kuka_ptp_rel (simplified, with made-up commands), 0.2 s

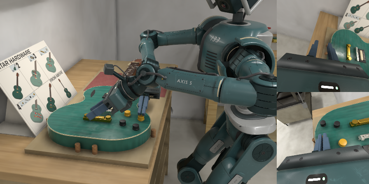R joints 83 14 -97 105 -121 31 26, 393 180 103, 16 81 -57, 98 -19 1, 4. L joints 123 82 -121 113 70 -42 -147, 540 376 199, 79 -12 -60, -15 -99 0, 31. Torso joints 382. Base. Camera 410 1197 616, 0 -92 -39, -100 0 1

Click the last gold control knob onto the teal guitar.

R: PTP_REL {A1 -0.44, A2 -0.32, A3 -0.39, A4 -0.90, A5 0.77, A6 -0.19, A7 -1.39}
R: GRIP(6.9)
L: PTP_REL {A1 -0.10, A2 -0.08, A3 -0.06, A4 -0.11, A5 -0.03, A6 0.14, A7 0.02}
